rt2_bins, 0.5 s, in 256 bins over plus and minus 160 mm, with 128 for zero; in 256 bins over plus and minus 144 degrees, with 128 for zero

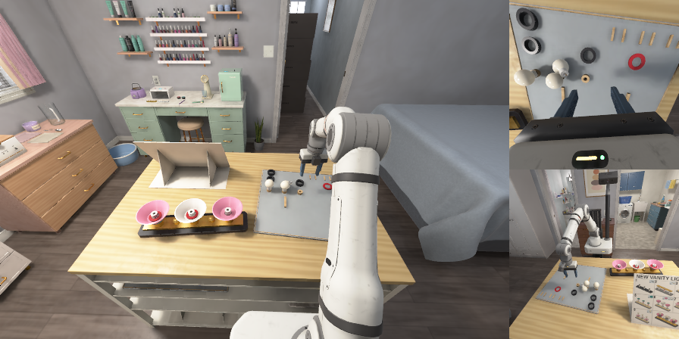R 680 -78 954, -1 0 -100, 10 -100 0, 62. Base. Camera 9 153 1514, 78 2 -63, 3 -100 0

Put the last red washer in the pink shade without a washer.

0 154 54 85 128 128 128 111 128 128 128
